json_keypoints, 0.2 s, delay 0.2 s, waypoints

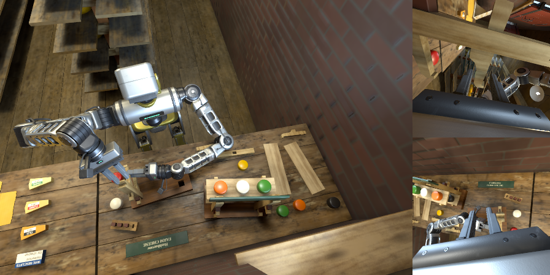R 427 -143 457, 44 20 -87, 16 -98 -15, 24. L 333 -164 208, -28 -96 0, 1 0 100, 39. Base. Camera 673 37 1119, -40 18 -90, 35 94 4
{"right": {"points": [373.8, -167.6, 562.4, 423.3, -121.9, 460.6, 430.2, -165.0, 454.2]}, "left": {"points": [366.7, -48.4, 208.1, 333.2, -163.6, 237.7, 332.8, -163.6, 178.7]}, "base": [0.0, 0.0, 0.000]}

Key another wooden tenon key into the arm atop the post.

{"right": {"points": [420.0, -208.8, 476.6, 456.7, -154.9, 373.5, 458.0, -197.2, 361.3]}, "left": {"points": [377.7, 10.8, 250.1, 343.8, -106.7, 267.5, 345.1, -101.0, 208.8]}, "base": [0.1, 0.0, 0.000]}
